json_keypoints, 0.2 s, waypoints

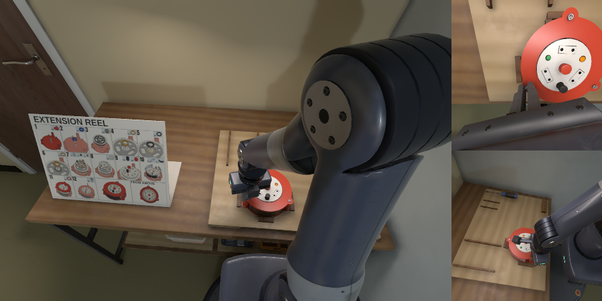R 338 116 883, 1 2 -100, 27 -96 -1, 7. Base. Camera 16 160 1511, 62 4 -78, 7 -100 0
{"arm": {"points": [336.9, 114.6, 1003.0, 334.2, 129.6, 883.2, 341.5, 103.4, 882.8]}, "base": [0.0, 0.0, 0.000]}

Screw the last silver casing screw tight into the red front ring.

{"arm": {"points": [336.2, 115.5, 1002.9, 340.4, 126.2, 883.0, 335.4, 106.8, 882.8]}, "base": [-0.1, 0.0, 0.000]}
